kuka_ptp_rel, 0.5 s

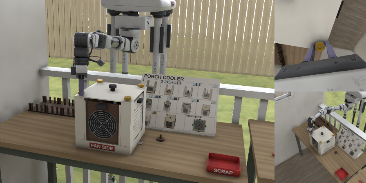R joints 17 100 -92 35 -85 94 -99, 954 2 259, 6 -1 -100, 89 45 5, 35. Torso joints 656. Base. Camera 2144 581 658, -92 -25 -29, -27 96 3

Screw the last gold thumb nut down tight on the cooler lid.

PTP_REL {A1 -0.08, A2 -0.14, A3 0.42, A4 -0.02, A5 -0.53, A6 0.02, A7 -39.61}
